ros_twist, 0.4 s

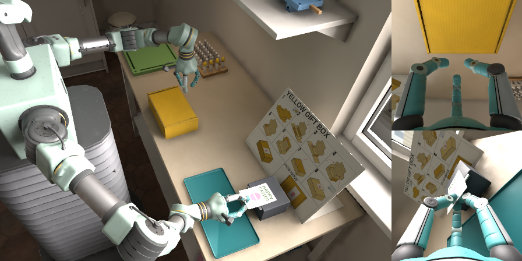R 579 -420 82, 98 -2 -19, -19 1 -98, 0, tips 0 -7 146, 5 3 146, -5 4 145. L 568 116 185, 0 0 -100, -52 85 0, 35, tips 0 26 147, 22 -13 146, -22 -13 147. Base. Camera 200 -841 1036, 27 61 -74, 92 -38 2

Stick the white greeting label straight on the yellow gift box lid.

right_twist: {linear: {x: -0.003, y: 0.001, z: 0.006}, angular: {x: -0.01, y: -0.04, z: 0.00}}
right_gripper: {position: 0.023}
right_thumb: {thumb_x: 0.000, thumb_y: 0.000, thumb_z: 0.000}
right_index: {index_x: 0.000, index_y: 0.000, index_z: 0.000}
right_middle: {middle_x: 0.000, middle_y: 0.000, middle_z: 0.000}
left_twist: {linear: {x: 0.002, y: 0.000, z: -0.001}, angular: {x: 0.00, y: 0.00, z: 0.00}}
left_gripper: {position: 0.036}
left_thumb: {thumb_x: 0.000, thumb_y: 0.000, thumb_z: 0.000}
left_index: {index_x: 0.000, index_y: 0.000, index_z: 0.000}
left_middle: {middle_x: 0.000, middle_y: 0.000, middle_z: 0.000}
cmd_vel: {linear: {x: 0.000, y: 0.000}, angular: {z: 0.000}}
